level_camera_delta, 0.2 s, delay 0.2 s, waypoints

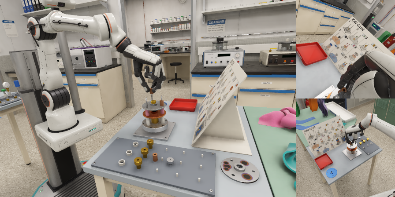R -4 195 700, 5 100 4, 99 -6 10, 4, tips 21 54 176, 34 78 178, 9 79 177, -14 61 79, -31 59 72. Base. Camera 373, -2 33 94, 100 7 0

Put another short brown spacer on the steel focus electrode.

R500501500500500500496t502510497i499494498m500495498r500500500l501500500 B500500500
